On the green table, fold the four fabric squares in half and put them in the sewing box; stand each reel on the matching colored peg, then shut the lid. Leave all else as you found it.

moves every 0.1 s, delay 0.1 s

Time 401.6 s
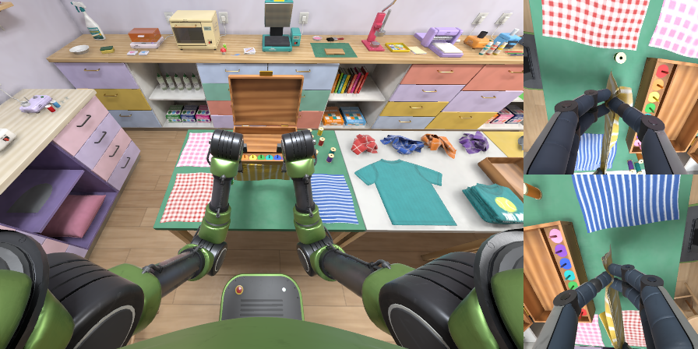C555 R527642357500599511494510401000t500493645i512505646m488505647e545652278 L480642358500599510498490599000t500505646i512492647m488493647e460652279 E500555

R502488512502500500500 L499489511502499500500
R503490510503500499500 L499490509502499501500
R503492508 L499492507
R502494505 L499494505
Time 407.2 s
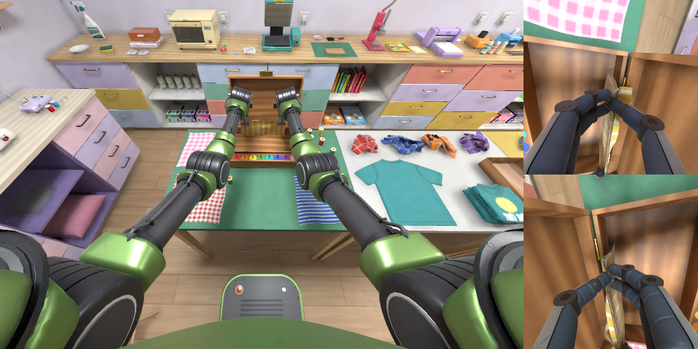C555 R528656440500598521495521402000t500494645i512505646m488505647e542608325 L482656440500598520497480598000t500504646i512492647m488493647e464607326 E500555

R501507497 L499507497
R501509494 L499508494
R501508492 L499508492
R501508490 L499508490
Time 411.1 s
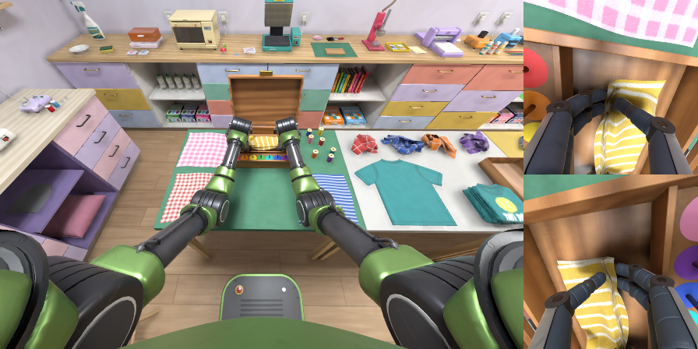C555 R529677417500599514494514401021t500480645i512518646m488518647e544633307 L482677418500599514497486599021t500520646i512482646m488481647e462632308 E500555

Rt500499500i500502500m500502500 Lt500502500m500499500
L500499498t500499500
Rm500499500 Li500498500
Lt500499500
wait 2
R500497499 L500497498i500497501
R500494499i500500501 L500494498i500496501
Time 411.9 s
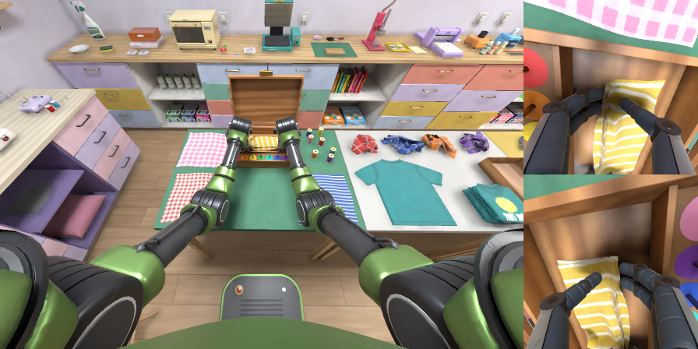C555 R529677417500599514494514401024t500479645i512520646m488520647e544633307 L482677417500599514497486599023t500521646i512482646m488480647e462632308 E500555

R500489499 L499489498500500500500
R501485499 L499486499
R501482498i500499500 L499483499i500500499
R501481498 L499481498i500501500
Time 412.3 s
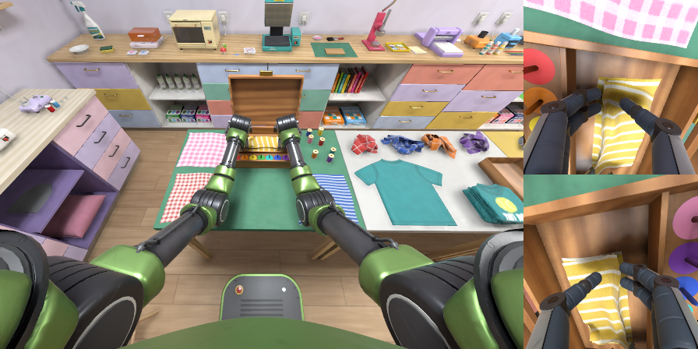C555 R529672417500599514494514401024t500479645i512520647m488520647e544633308 L481672417500599514497486599025t500521646i512478647m488480647e462632308 E500555

R501481497i500500499 L499481497i500502500
R500481497 L499481496
R500482496 L500481496
R500482496 L500481496
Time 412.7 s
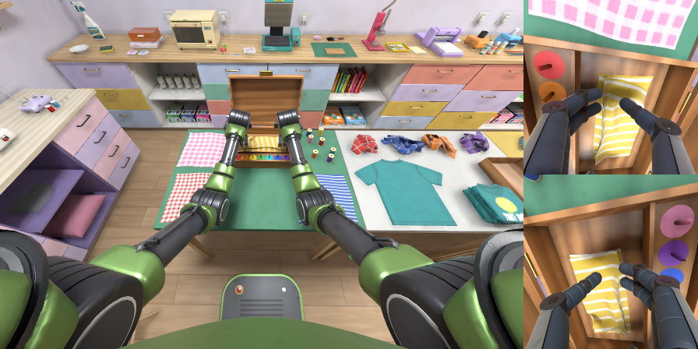C555 R529666417500599514494514401024t500479645i512520646m488520647e544632308 L481666417500599514497486599024t500521646i512480647m488480647e462632309 E500555

R501482496 L500482496
R501483496 L500484496
R500486497 L500487497
R500491498 L500491498
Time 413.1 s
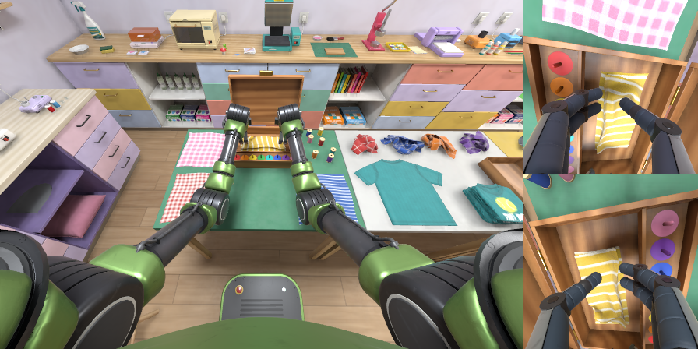C555 R529660416500599514494514401024t500479645i512520646m488520647e544632308 L481660416500599514497486599024t500521646i512480647m488480647e462631309 E500555

R500495498
L500497499
hold
R500499499
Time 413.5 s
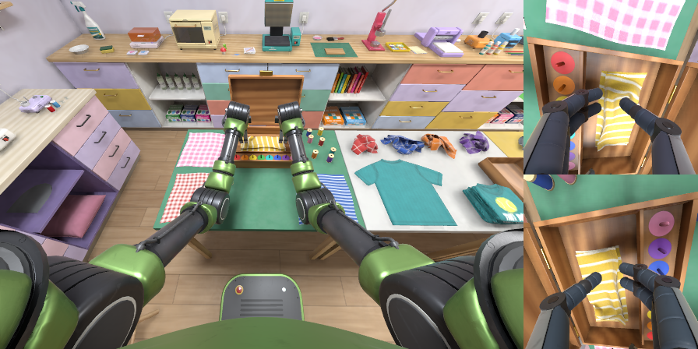C555 R529659415500599514494514401024t500479645i512520646m488520647e544632309 L481659415500599514497486599024t500521646i512480647m488480647e462631309 E500555

hold
Rt500504500i500496500m500495500 Lt500495500i500505500m500504500
R500500500t500505500i500491500 L500500500i500506500m500505500
R500501501t500505500i500496500m500495500 L500501502t500494500m500505500
R500502504499500500500t500505500i500495500m500495500 L501503504499500500500t500494500i500506500m500505500
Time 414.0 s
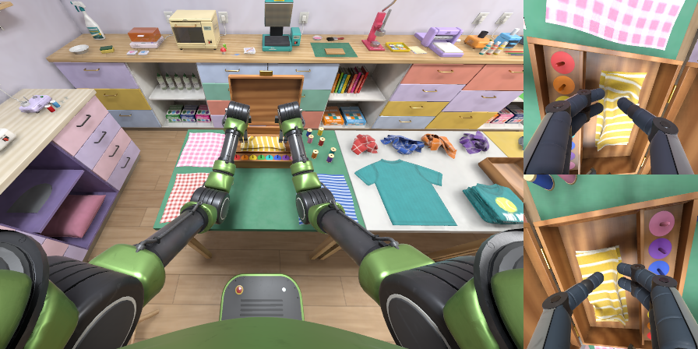C555 R529659416500599514494514401015t500483645i512514646m488516647e544631309 L481659416500599514497486599015t500517646i512485647m488484647e462631310 E500555

R499504506t500505500i500496500m500495500 L502504507m500505500
R499505508499500500500t500504499i500497499m500497499 L503505510499500500500t500492497i500507498m500507498
R499507509499500500500t500513494i500489496m500489496 L504507512499500500500t500499500i500502500m500503500
R499507510499500500500t500504499i500497499m500496499 L504507513499500500500m500501500
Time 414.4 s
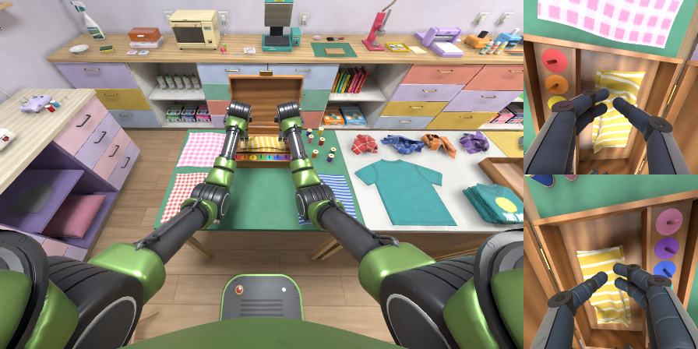C555 R529661419500599512494512401003t500490644i512510645m488510646e544629311 L482661420500599512497488599002t500510644i512491646m488490646e463627313 E500555

R499507511498500500500t500509496i500493497m500492497 L504507512498500500500t500502501
R499507511t500494503i500504502m500504502 L504507512i500499500
R499507511499500500500 L504507512499500500500
R498507510499500500500t500494503 L504507513499500500500
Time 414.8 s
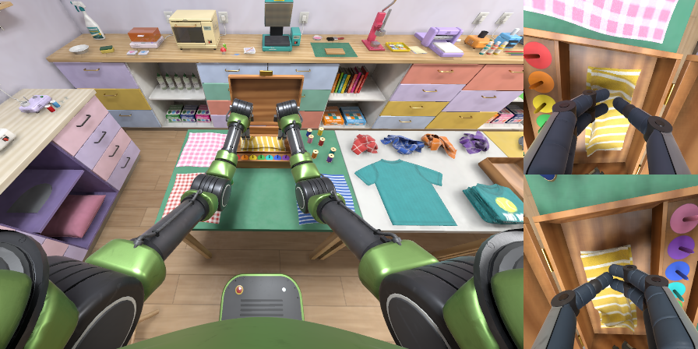C555 R529664423500600510494510401000t500493643i512507645m488507645e543625314 L484664424500599510497490599005t500512645i512490647m488490646e464623316 E500555

R498506510499500500500 L504506512499500500500
R499507510499500500500 L504507512499500500500
R499507510499500500500 L504507512499500500500
R499508509499500500500 L503508511499500500500
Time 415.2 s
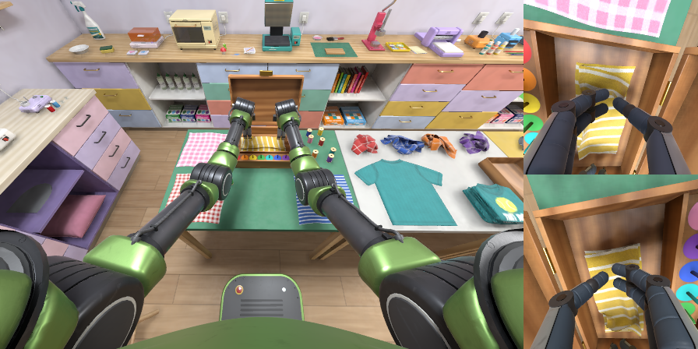C555 R528667427500600508494508401005t500488645i512510646m488510646e543620318 L485667429500600508497492600005t500512645i512489647m488490646e465615321 E500555

R499509507499500500500 L503509510
R499510505 L502509508
R499511504 L501508504500500500500e504447520
R499507502 Le503458515
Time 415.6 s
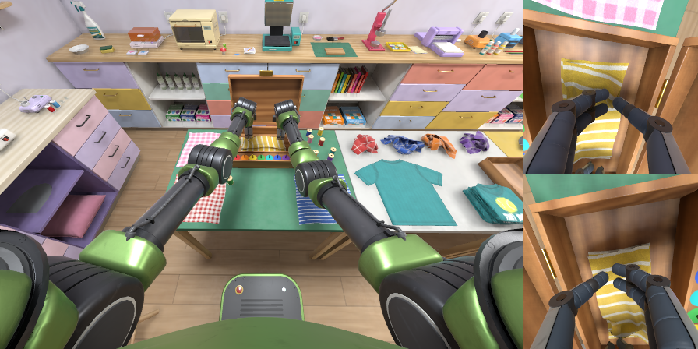C555 R528671430500600507494507400005t500488645i512510646m488510646e542613322 L486671433500600507497493600005t500512645i512489647m488490646e467603327 E500555

hold
hold
hold
hold
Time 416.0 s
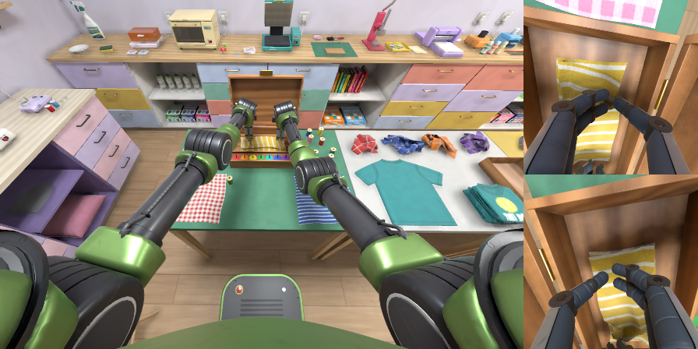C555 R527672431500600507494507400005t500488645i512510646m488510646e542611323 L487672434500600507497493600005t500512645i512489647m488490646e468591331 E500555

hold
hold
hold
R500498497
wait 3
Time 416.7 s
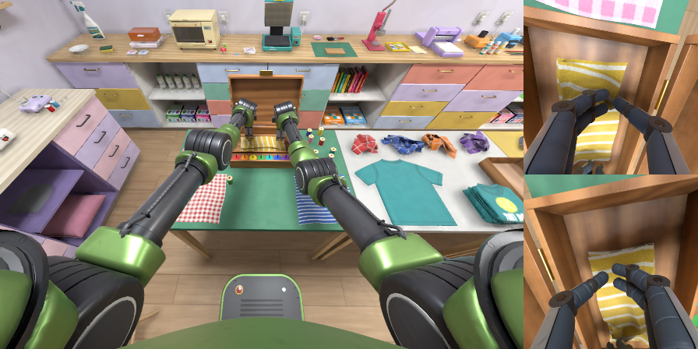C555 R527672430500600507494507400005t500488645i512510646m488510646e542612323 L487672434500600507497493600005t500512645i512489647m488490646e468592331 E500555

R500499497
L499498495e500489502
R501499496 L499498494 B501500500
R501498496 L499498493 B502500500
R501499496 L499498493 B503500500
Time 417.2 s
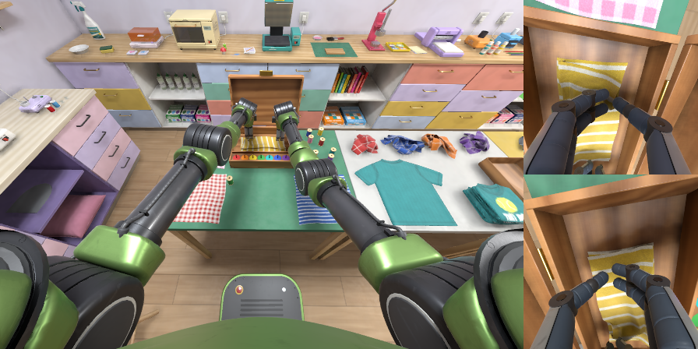C555 R528672430500600507494507400005t500488645i512510646m488510646e542613323 L486672433500600507497493600005t500512645i512489647m488490646e468586333 E500555

R500499497
R500499497
hold
hold
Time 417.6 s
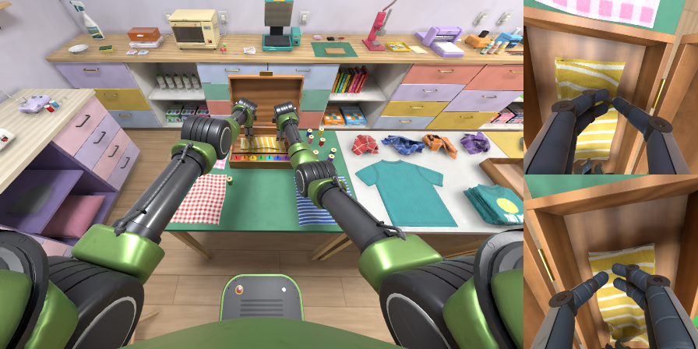C555 R528672429500600507494507400005t500488645i512510646m488510646e542614322 L487671433500600508497492600005t500512645i512489647m488490646e468583333 E500555

hold
hold
hold
hold
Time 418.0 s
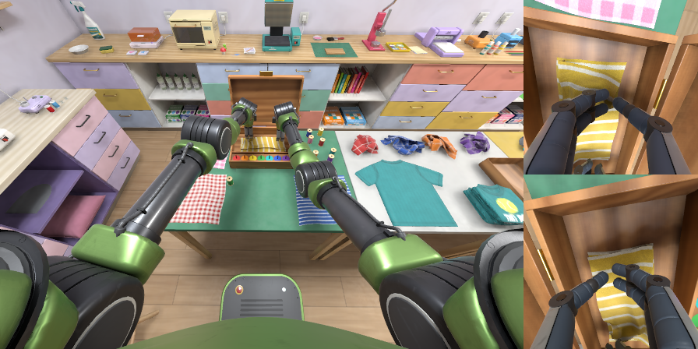C555 R528672429500600507494507400005t500488645i512510646m488510646e542614322 L487671433500600507497493600005t500512645i512489647m488490646e468583333 E500555

hold
L499498496500500500500
hold
L499498497
L499497499500499500500
L500495499500499500500e498534493
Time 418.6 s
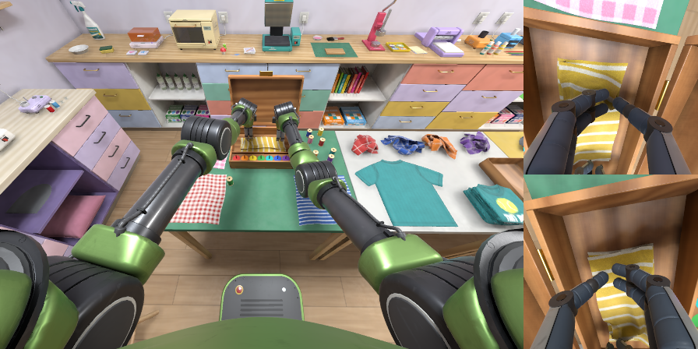C555 R528672429500600507494507400005t500488645i512510646m488510646e542614322 L486672433500600507497493600005t500512645i512489647m488490646e468585333 E500555

L500496496499499500500e498540489
L500495492499500500500
L499495489498501500500
L499494488
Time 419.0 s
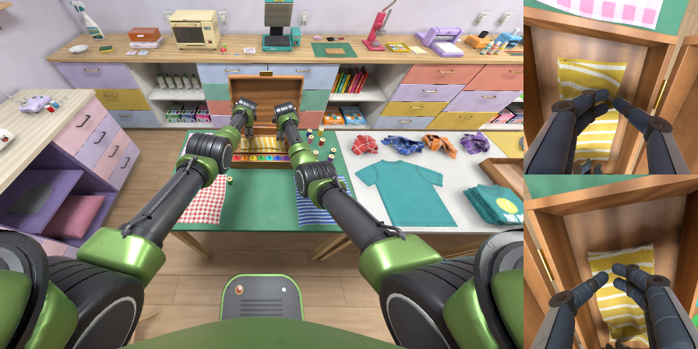C555 R528672429500600507494507400005t500488645i512510646m488510646e542614322 L486671432499600505496495600005t500512645i512489647m488490646e467601328 E500555

L499493489
L500495491499500499500
hold
hold
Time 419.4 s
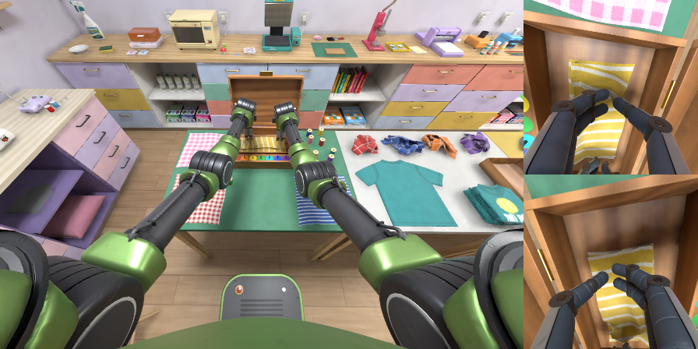C555 R528672429500600507494507400005t500488645i512510646m488510646e542614322 L487670430500600504497496600005t500512645i512489647m488490646e467607326 E500555

L499499497
hold
hold
hold
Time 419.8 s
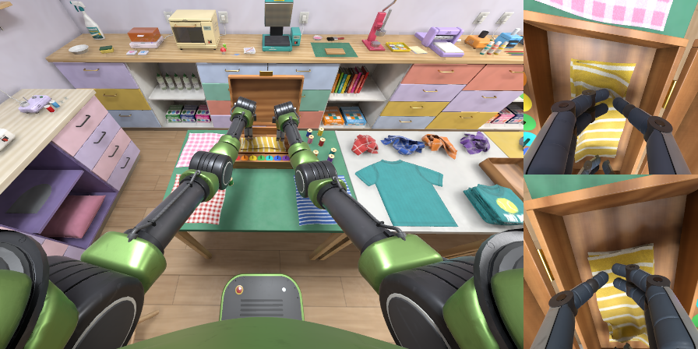C555 R528672429500600507494507400005t500488645i512510646m488510646e542614322 L486670429500600503497497600005t500512645i512489647m488490646e466607325 E500555

R500499496 L500499496 B501500500
R500499493 L500499493 B504500500
R500499490 L500499490 B508500500
R500500488 L500499487 B511500500
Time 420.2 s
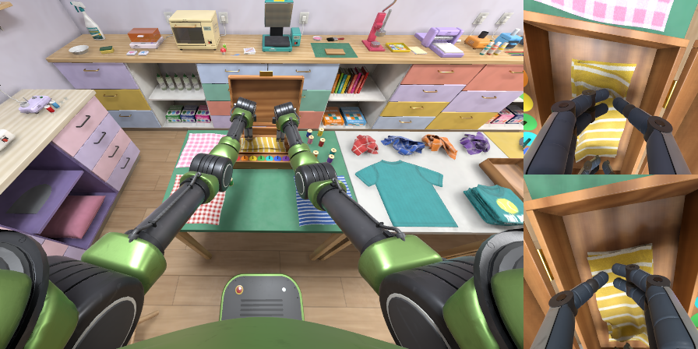C555 R528672428500600507494507400005t500488645i512510646m488510646e542617321 L486669428500600503497497600005t500512645i512489647m488490646e466610324 E500555

R500500485 L500500485 B512500500
R500499483 L500499483 B513500500
R500498481 L500498482 B514500500
R500498482 L500498482 B513500500
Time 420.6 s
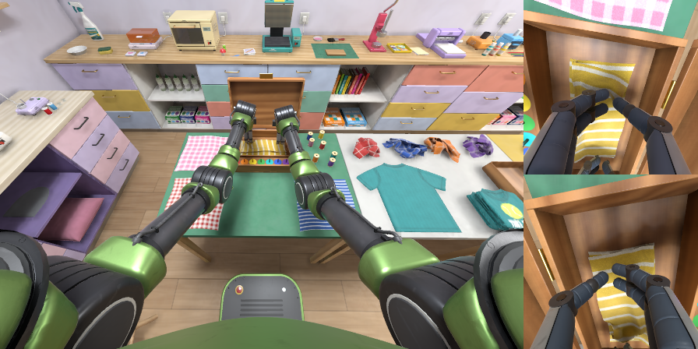C555 R527672422500600507494507400005t500488645i512510646m488510646e543624315 L486669422500600503497497600005t500512645i512489647m488490646e466619318 E500555

R501500484 L500499484 B512500500
R501499486 L500499485 B510500500
R500499489 L500499489 B507500500
L500499492 B504500500
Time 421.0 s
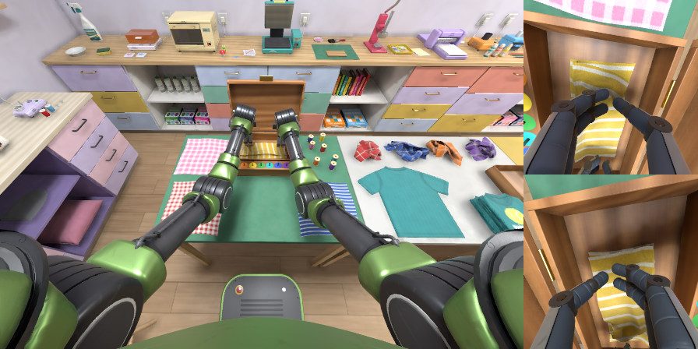C555 R528672417500600507494507400005t500488645i512510646m488510646e543629310 L486670417500600503497497600005t500512645i512489647m488490646e465625314 E500555

R500498496
hold
R500499498
hold
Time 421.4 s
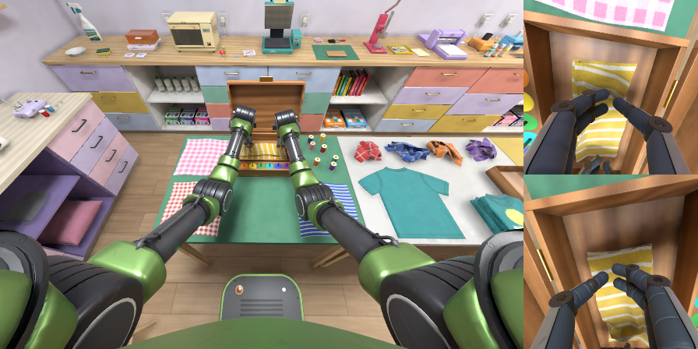C555 R528672417500600507494507400005t500488645i512510646m488510646e543630311 L486669417500600503497497600005t500512645i512489647m488490646e465625314 E500555

hold
L500500500
R500500499 L500500501
R500501500499500500500 L500501502
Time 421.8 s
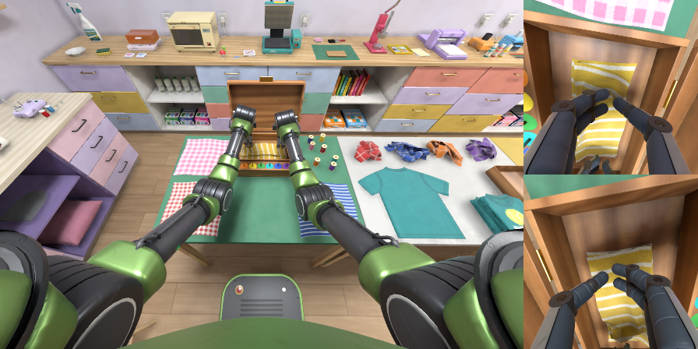C555 R527672417500600507494507400005t500488645i512510646m488510646e543630310 L486670417500600503497497600005t500512645i512489647m488490646e465625314 E500555

R500502500 L500503504
R500502501499500500500 L500504506
R500503501499500500500 L500505507
R499503501498500500500 L500504507
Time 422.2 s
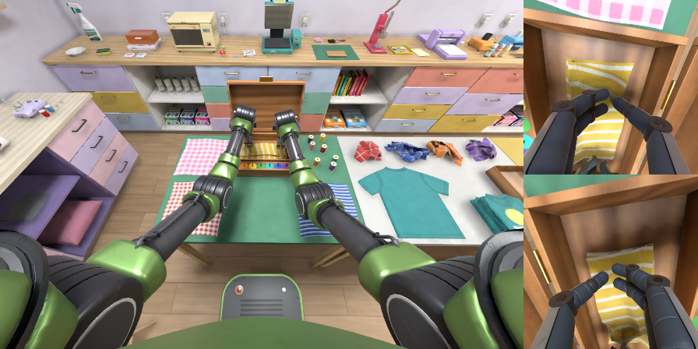C555 R527674417500600505494506400005t500488645i512510646m488510646e543628312 L487671419500600503497497600005t500512645i512489647m488490646e465623316 E500555

R499504500 L501505506
R499504500 L501505505
R500504499 L500506503
R500504499 L500507501
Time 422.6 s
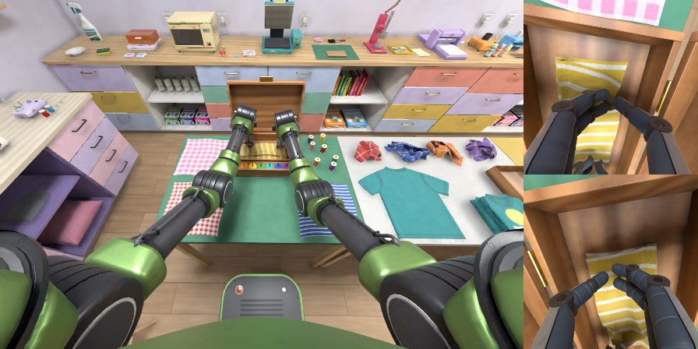C555 R527676418500600504494504400005t500488645i512510646m488510646e543627313 L487674422500600503497497600005t500512645i512489647m488490646e466620318 E500555

R500505499 L500508500
R500505499 L500508499
R500504499 L500508498
R500503499 L500506498
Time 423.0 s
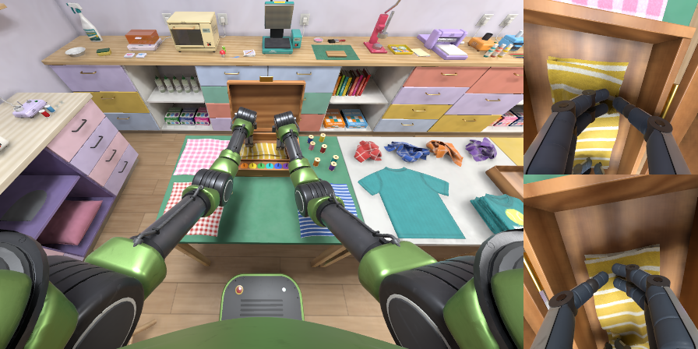C555 R527678418500600504494504400005t500488645i512510646m488510646e543627313 L487677422500600503497497600005t500512645i512489647m488490646e466619318 E500555

hold
L499501499
hold
hold
hold
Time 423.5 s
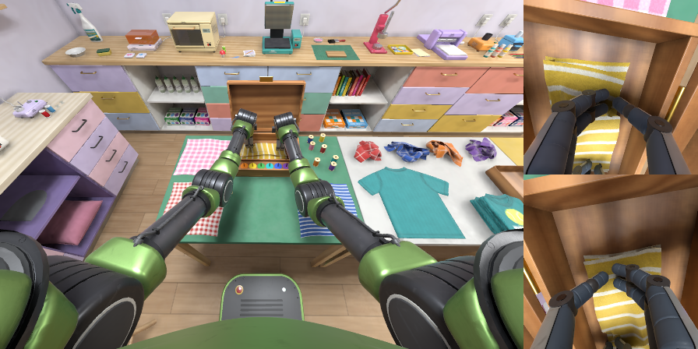C555 R527678418500600504494504400005t500488645i512510646m488510646e543627313 L487678422500600504497496600004t500511645i512489647m488490646e466619318 E500555

hold
R500500500 Lt500501501
Lt500502501
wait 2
R500500499 L500501499
R500501499
L499502499
R500502500499500500500 L499503499
Ri500501501
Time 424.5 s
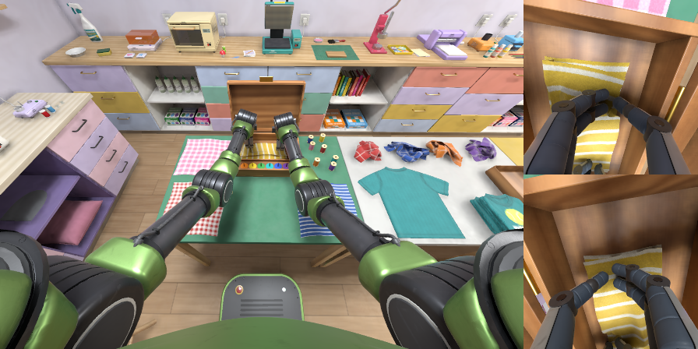C555 R527678418500600504494504400005t500488645i512510646m488510646e543627313 L487678423500600504497496600005t500512646i512489647m488490646e466620319 E500555

hold
Lt500501500
R500502499m500501500
hold
Lt500502500
L498502499
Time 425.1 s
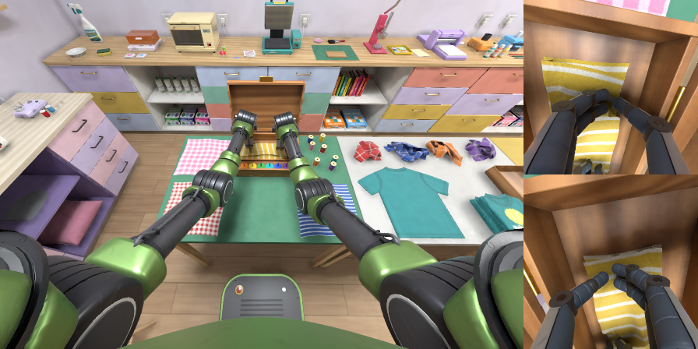C555 R527678419500600503494503400005t500489645i512510646m488511646e543626314 L487678423500600505497495600005t500511645i512489647m488490646e466620319 E500555

L497502499
L495501499
L492501499
L491501499
Ri500502501 L490501499499500500500
Rt500499500 L490501499
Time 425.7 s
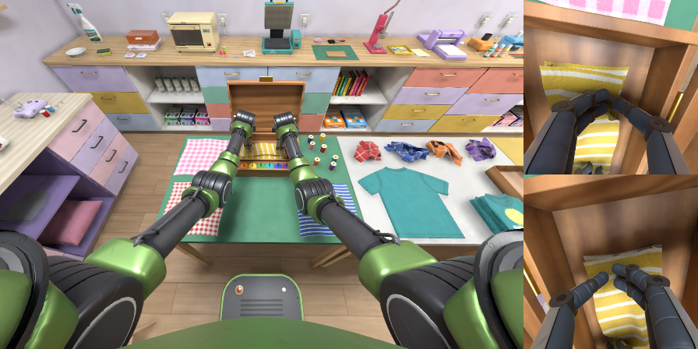C555 R527678419500600503494503400005t500489645i512510646m488511646e543626314 L485678423500600504497496600005t500511645i512489647m488490646e464621318 E500555

Rt500499501 L490500500
L491500500t500502500
L491500500
L492500500
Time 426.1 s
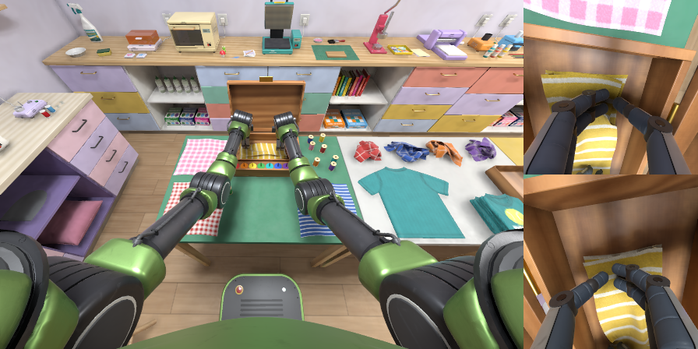C555 R527678419500600503494503400005t500489646i512510646m488511646e543626314 L482678422500600504498496600005t500512645i512489647m488490646e463622318 E500555

L494500500
Lt500503501
Ri500502501
hold
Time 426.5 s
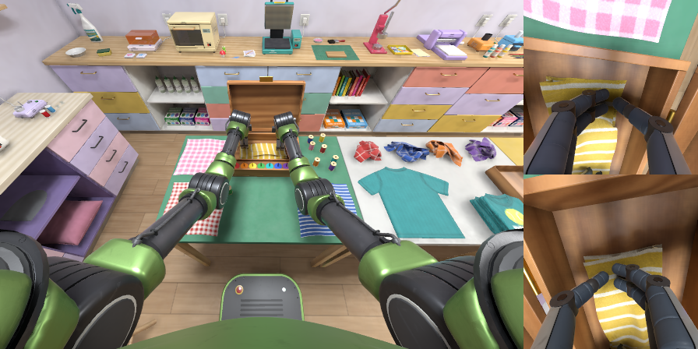C555 R527678419500600503494503400005t500489646i512510646m488511646e543626314 L480678423500600504497496600005t500512645i512489647m488490646e463622318 E500555

Rt500498500i500502502
Lt500502501
R500501499t500494500i500506502m500504500 L498500500t500506501i500496500m500496500
R500498499i500507501 L498496499t500507501
R500493498t500497500i500508501 L498491499
R500484496i500507501 L498482497t500506500
R500474494t500501500i500502500 L499474493t500504500
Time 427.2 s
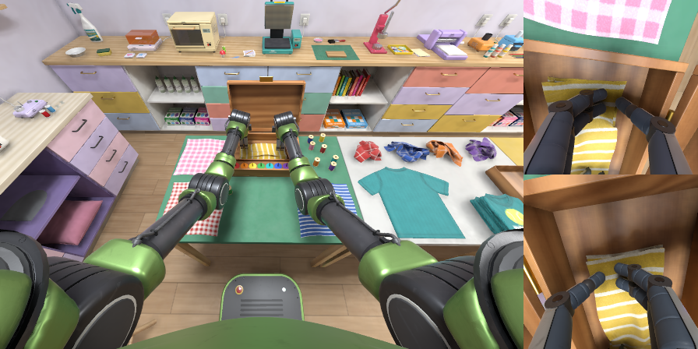C555 R527678418500600503494503400014t500483646i512515647m488514646e543626314 L480677422500600504497496600013t500516646i512486647m488486646e462622317 E500555

R500467489501500500500i500498499 L499468486t500499500
R499465484 L499466480500500500500t500497500
R499469478501500500500 L499469473501500500500
R499473474501500500500 L499474467t500497499
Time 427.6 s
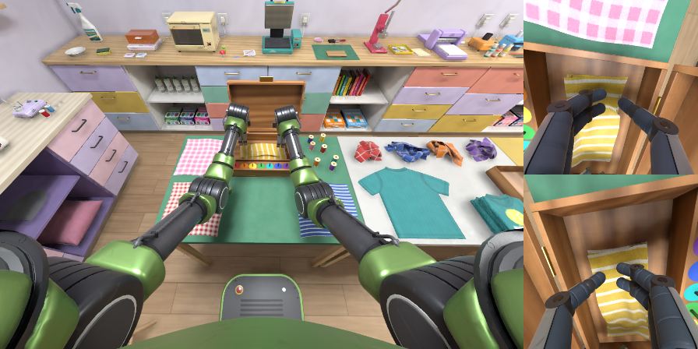C555 R527666414500600504494504400014t500484646i512516647m488515646e543630310 L480666417500600504497496600015t500518646i512486647m488486646e462628313 E500555

R499480469i500499500 L499481463
R500485465 L499486461
R500492462 L499492459
R500496460499500500500 L499496458
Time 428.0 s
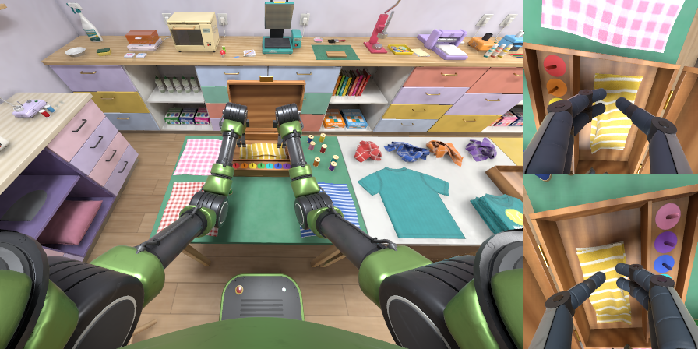C555 R527659403500600505494505400014t500484646i512515647m488515646e543637302 L479659404500600505497495600013t500516645i512486647m488486646e461637304 E500555

R500498459 L499498457
R500498458 L499498456
R500498457499500500500 L500498456499500500500
R500498457 L500498456
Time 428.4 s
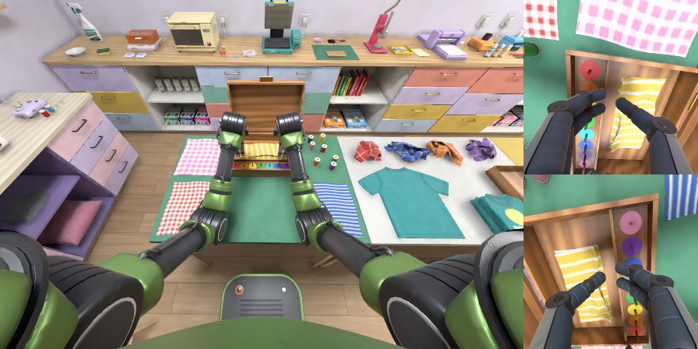C555 R527658388500600505494505400013t500484646i512515647m488515646e544645292 L479658389500600505497495600013t500516645i512486647m488486646e460645293 E500555

R500498457 L500499456498500500500
R500499457498500500500 L499499456
R500500458 L500500457
R500501458 L500501458
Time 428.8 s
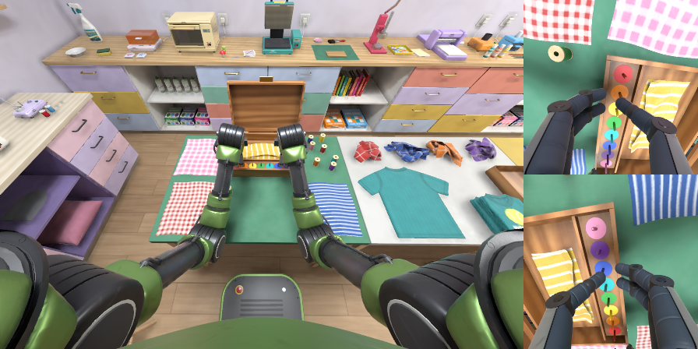C555 R527658375500600504494504400013t500484646i512515647m488515646e545649284 L479658375500600504497496600013t500516645i512486647m488486646e459649285 E500555

R500501457 L500502457498500500500
R500501457498499500500 L500502456
R500502456 L500502456498501500500
R500503456 L500502456
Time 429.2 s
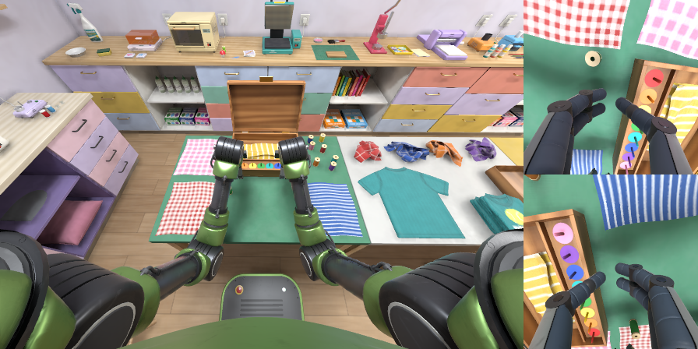C555 R526658358500600503495503400013t500484646i512515647m488515646e548655271 L478658357501600503497497600013t500516645i512486647m488486646e456655271 E500555

R500503456 L500502457
R500502457498499500500 L500503457498501501500
R500502461 L500502461
R500502466 L500502466
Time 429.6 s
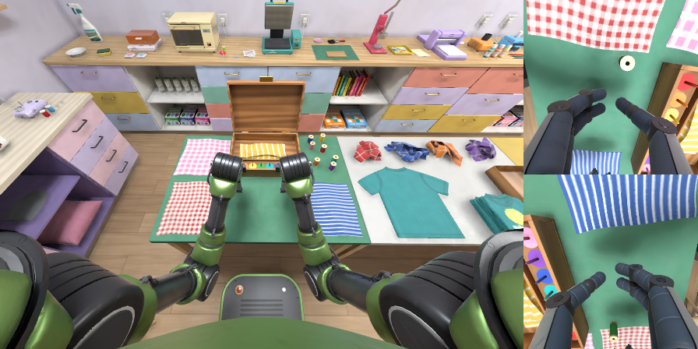C555 R526659342500600502496502400013t500484646i512515647m488515646e551658260 L478659342500600501499499600013t500516645i512486647m488486646e453658260 E500555

R500502475 L500501475499500500500
R500501483499500500500 L500501482
R500500491
hold
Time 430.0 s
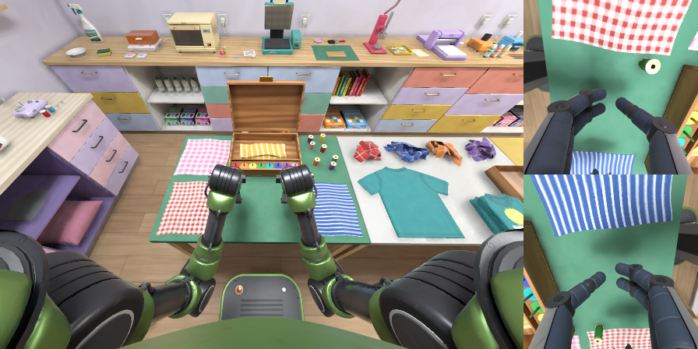C555 R526660334500600501496501400013t500484646i512515647m488515646e552659254 L478660333500600501499499600013t500516645i512486647m488486646e451659255 E500555

hold
hold
B500497500
B500489500
